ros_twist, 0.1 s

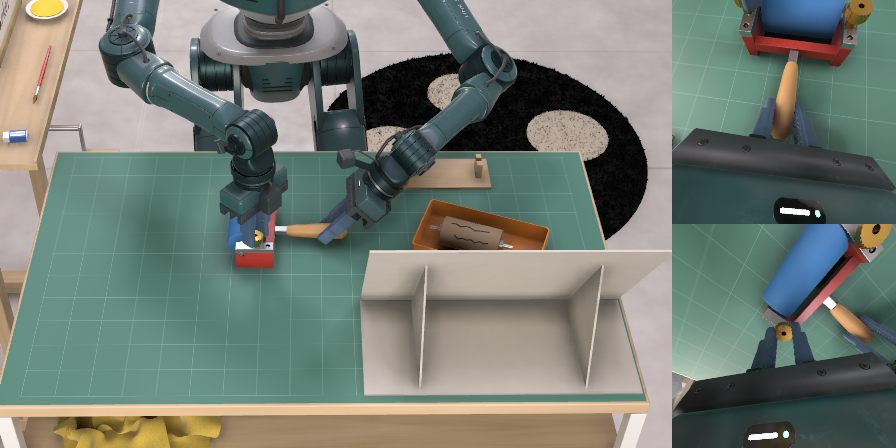R 592 -77 72, 0 -1 -100, -70 71 0, 22. L 540 44 19, 6 -69 -72, -98 11 -18, 25. Base. Camera 1904 -113 1344, -72 9 -69, 11 99 2

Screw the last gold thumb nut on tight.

right_twist: {linear: {x: 0.000, y: 0.000, z: 0.000}, angular: {x: -0.04, y: -0.01, z: -1.99}}
right_gripper: {position: 0.000}
left_twist: {linear: {x: 0.000, y: 0.000, z: 0.000}, angular: {x: 0.00, y: 0.00, z: 0.00}}
left_gripper: {position: 0.000}
cmd_vel: {linear: {x: 0.000, y: 0.000}, angular: {z: 0.00}}
